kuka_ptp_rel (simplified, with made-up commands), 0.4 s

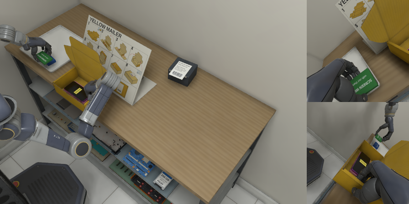R joints 24 43 -39 80 69 -105 -72, 459 -88 921, -1 5 -100, -25 97 5, 4, tips 15 33 124, 20 53 125, 4 52 125, -13 51 121, -28 88 110. L joints 86 89 -101 128 50 -59 59, 406 292 972, 1 1 -100, -100 -9 -1, 49, tips 15 -13 124, 21 -77 125, 4 -77 125, -13 -76 121, -27 -73 109. Torso joints 597. Base. Camera 95 -957 2011, 41 48 -78, 76 -65 0

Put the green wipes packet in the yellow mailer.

R: PTP_REL {A1 0.01, A2 0.03, A3 0.03, A4 0.05, A5 0.03, A6 -0.05, A7 0.05}
R: GRIP(0.0)
L: PTP_REL {A1 -22.61, A2 -4.00, A3 2.23, A4 4.89, A5 -6.58, A6 -20.89, A7 22.65}
L: GRIP(34.2)
L: SET_thumb({thumb_x -1.5, thumb_y -0.6, thumb_z -0.7})
